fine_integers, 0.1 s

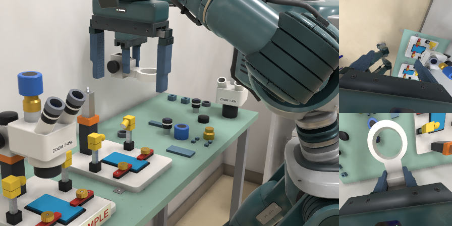R 470 -253 201, -1 0 -100, 35 94 0, 40. L 329 366 351, 1 0 -100, 94 -35 1, 110. Base. Camera 175 1018 541, 12 -93 -35, -99 -15 4
46984,-25342,20145,-5565,-30860,45,3984,32939,36564,35111,25754,17874,36,11000,0,0,0

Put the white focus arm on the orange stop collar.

47895,-19981,21545,-5552,-30897,-24,2986,32896,36607,35116,25745,17867,40,11000,1,0,0
